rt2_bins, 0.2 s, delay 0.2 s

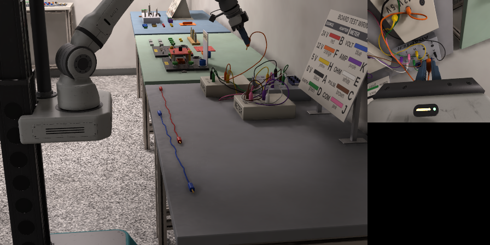R 727 301 213, 47 4 -88, 25 95 18, 12. Base. Camera 218 -1826 590, 11 94 -32, 99 -12 -1

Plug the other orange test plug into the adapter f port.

0 145 134 107 111 113 145 254 128 128 128
